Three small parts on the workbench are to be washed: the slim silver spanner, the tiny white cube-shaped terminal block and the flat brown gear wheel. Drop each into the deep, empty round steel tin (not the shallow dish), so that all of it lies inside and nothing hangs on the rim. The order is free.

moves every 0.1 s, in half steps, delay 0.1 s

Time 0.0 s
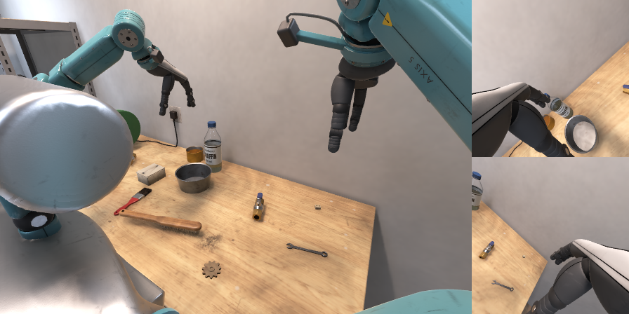C527 R545535335500600500554500584096t515488623i521606624m504606625e551533262 L457543412500600500446500416096t515512623i521394624m504394625e381532392

hold
Lm500502500
Li498500500m500519499
Li496500500m500544485
Li495500500m501555462
Lm502542456
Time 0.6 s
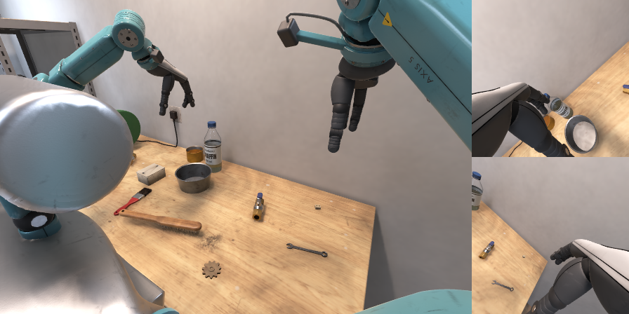C527 R545535335500600500554500584096t515488623i521606624m504606625e551533262 L457543412500600500446500416081t515512623i518394624m504438610e381532392

Li498500500m502519468
Lm501505486
Lm500501494
Lm500500495
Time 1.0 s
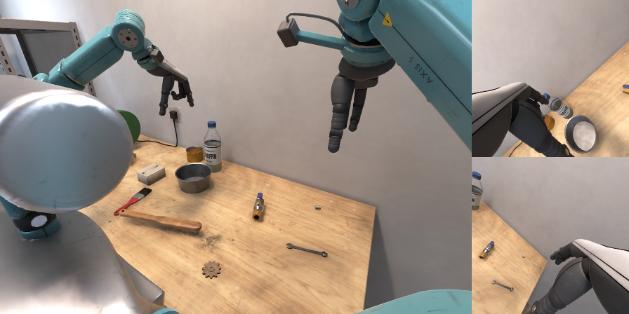C527 R545535335500600500554500584096t515488623i521606624m504606625e551533262 L457543412500600500446500416071t515512623i516395624m506457578e381532392

Rm500498500
Ri498500500m500481499 Lm500500498
Ri496500500m500456485
Ri495500500m501445462
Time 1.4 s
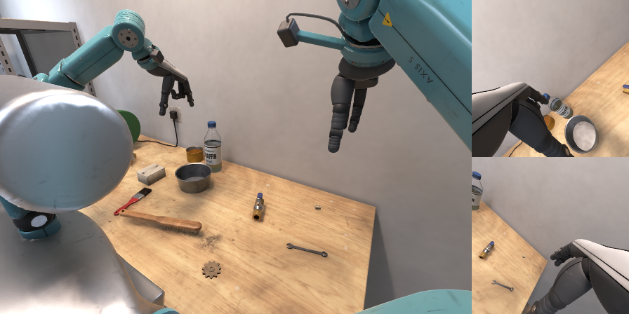C527 R545535335500600500554500584092t515488623i519605624m504585623e551533262 L457543412500600500446500416072t515512623i516395624m506457574e381532392

Rm502458456
Ri498500500m502481468
Rm501495486
Rm501499493
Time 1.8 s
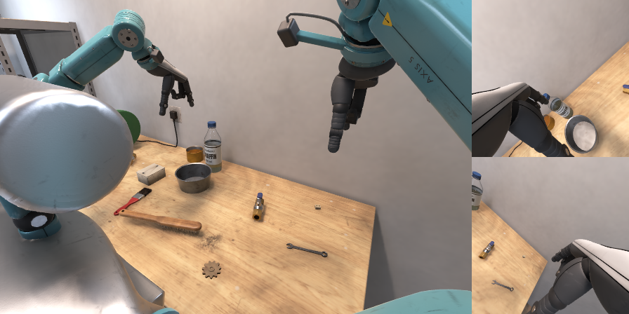C527 R545535335500600500554500584071t515488623i516605624m506544579e551533262 L457543412500600500446500416072t515512623i516395624m506457574e381532392

Rm500500495
Rm500500497 L504508491500504500500t500494501i500506501
L509520475500508500500t500489501i500511501
L516534458500514500500t500489501i500512501
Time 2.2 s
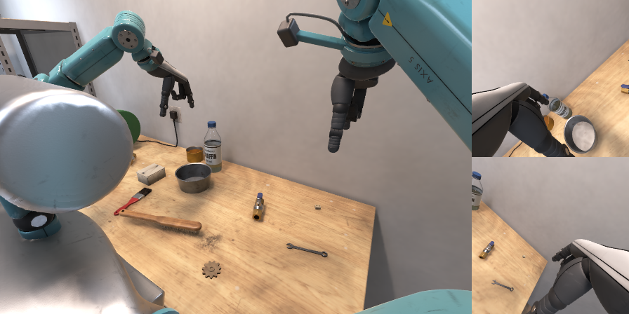C527 R545535335500600500554500584072t515488623i516605624m506543574e551533262 L458545410500600500444500417063t515507624i516401625m506457574e381533392

L522546443500522500500t500489500i499512495
L525552432500530500500t500489494i499513487
L526556430500534500500t500488486i500507492
L526556430498536501500t500493490i500504492
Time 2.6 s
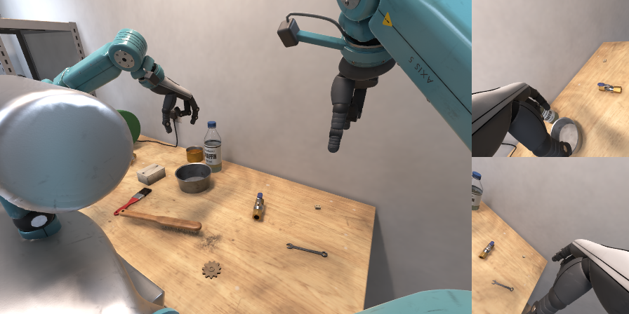C527 R545535335500600500554500584072t515488623i516605624m506543574e551533262 L463556396500600501428500431039t516491619i515418615m506457574e380537395

L525554432497536499500t499499494i500502495e503518510
L524552435499538498500t500498497i500501500
L523550438500538500500t500494496i500503501m500500499
L524550439498536501500t500498497i501500500m500500501
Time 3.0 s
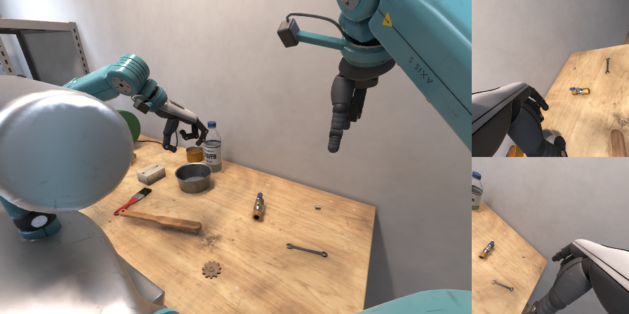C527 R545535335500600500554500584072t515488623i516605624m506543574e551533262 L468567382500600501412500453033t515486611i515419614m506457574e382541397

L524548439498536501500t500497500i501504497m500500499
L523548440499536498500t500494501i501507497m500500497
L521548441499536498500t501490500i501511497
L523548440500536500500t500503498i499497499m500500501
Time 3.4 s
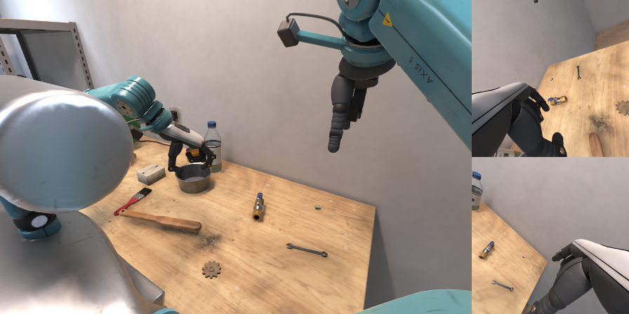C527 R545535335500600500554500584072t515488623i516605624m506543574e551533262 L473578369500600500402500478023t515480611i516427610m506457571e387546399

L524550442500536500500i499493500m500500503
L524554442498536501500e537522505
L521558441498536501500
L522562443499536498500
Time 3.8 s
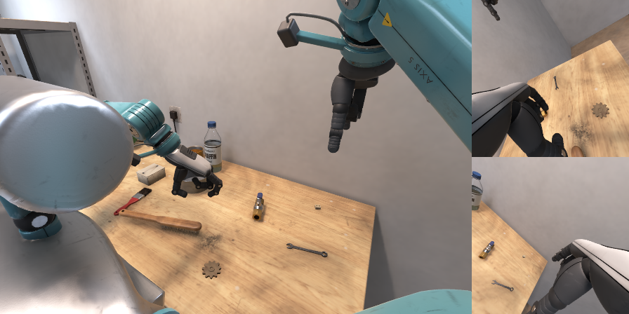C527 R545535335500600500554500584072t515488623i516605624m506543574e551533262 L477588358499600500400499502032t515486609i515420610m506457574e393550400

L522572443499536498500
L519578451500534500500
L515582460500532500500
L509574475500526500500
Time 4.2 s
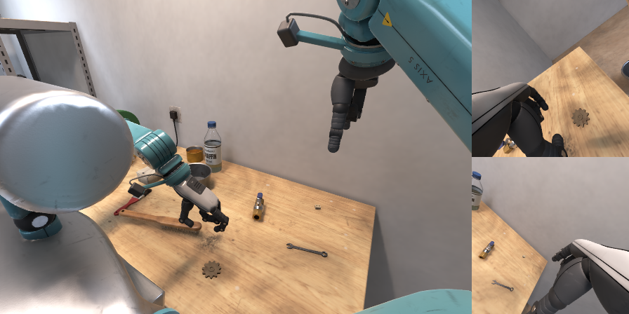C527 R545535335500600500554500584072t515488623i516605624m506543574e551533262 L482604346500600501404500528033t515486609i515420610m506457574e403559401

L505560488500518500500
L503536496e503518501
L500514500499502498500
L500502500
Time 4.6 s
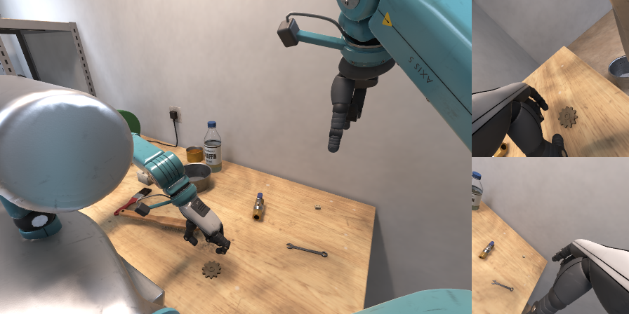C527 R545535335500600500554500584072t515488623i516605624m506543574e551533262 L483614344500600500408500538033t515486609i515420610m506457574e406567402

hold
hold
L502508492
L508518482
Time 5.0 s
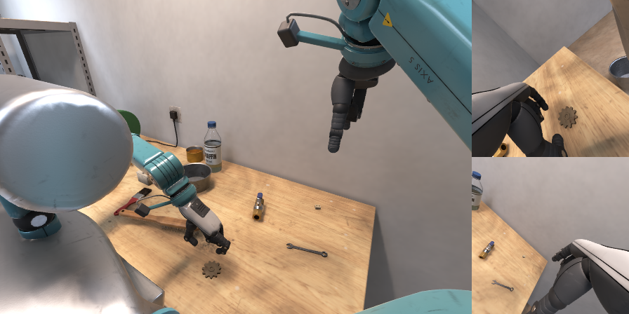C527 R545535335500600500554500584072t515488623i516605624m506543574e551532262 L483615343500600500408500538033t515486609i515420610m506457574e407568402

L513528477499502503500
L512532480
L509532486500500500500
L504530491
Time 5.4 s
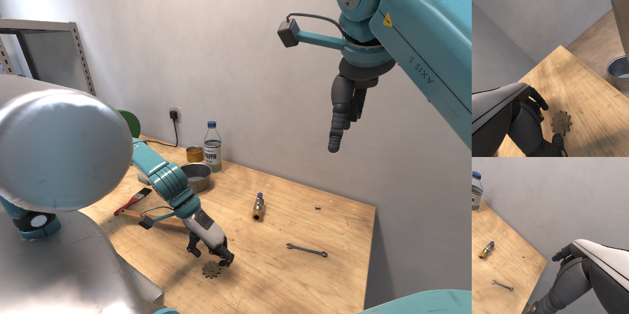C527 R545535335500600500554500584072t515488623i516605624m506543574e551532262 L485621339499600500408499539033t515486609i515420610m506457574e411570401

L503526496
L502522499
L500518500
L500514500
